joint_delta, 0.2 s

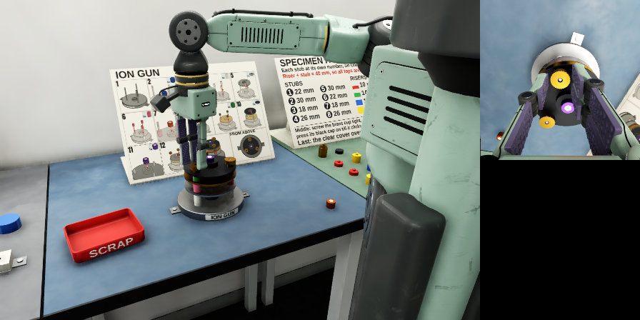R joints 38 111 -80 110 113 -92 143, 640 159 131, 0 0 -100, 93 36 0, 29. Torso joints 597. Base. Camera -15 299 418, 86 -31 -40, -34 -94 1

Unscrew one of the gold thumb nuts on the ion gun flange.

R499492502502493496617489 B500500500
